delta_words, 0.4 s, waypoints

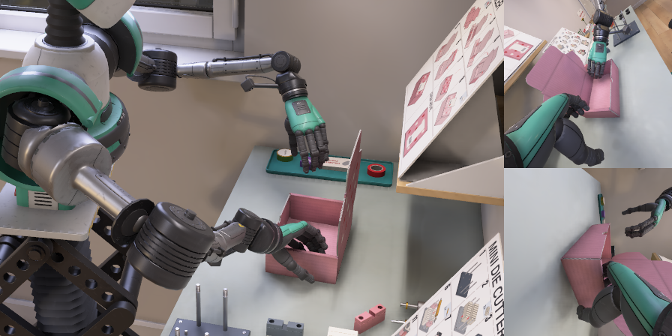R 133 877 1177, 67 74 -8, 17 -5 98, 40, tips 14 20 124, 21 74 125, 4 75 125, -13 75 122, -27 76 109. L 127 777 1458, 11 99 -5, -29 8 95, 77, tips 15 -1 124, 21 -93 125, 4 -92 125, -12 -92 122, -28 -94 108. Base. Camera 1704, 1 48 88, 100 -2 0

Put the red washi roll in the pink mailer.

R left 8 up 20 away 2 tipaway 0 open 1t500500500i500500500m500500500r500500500l500500500 L right 0 open 1t500500500i500500500m500500500r500500500l500500500
